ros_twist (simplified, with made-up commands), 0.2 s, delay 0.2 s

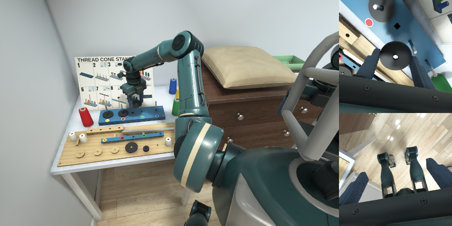R 352 -21 1063, 0 0 -100, 0 -100 0, 110. L 304 638 879, 0 0 -100, 96 -26 0, 56. Base. Camera -216 168 1417, 66 35 -66, 50 -87 4

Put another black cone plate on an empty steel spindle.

right_twist: {linear: {x: 0.000, y: 0.000, z: 0.000}, angular: {x: 0.00, y: 0.00, z: 0.00}}
right_gripper: {position: 0.110}
left_twist: {linear: {x: 0.027, y: 0.003, z: -0.026}, angular: {x: -0.03, y: -0.02, z: -0.06}}
left_gripper: {position: 0.050}
cmd_vel: {linear: {x: 0.000, y: 0.000}, angular: {z: 0.00}}
